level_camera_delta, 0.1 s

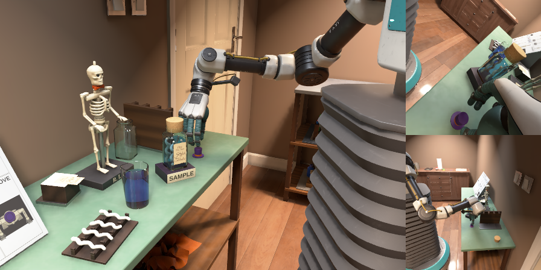R -6 372 976, 0 100 0, -31 0 -95, 37, tips 15 21 125, 24 73 126, 6 72 125, -10 40 66, -21 39 60. Base. Camera 427, 1 34 94, 100 -2 0

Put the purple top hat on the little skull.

R501524498500500500500t500501500i500500500m500500500r500500499l500500500 B500500500
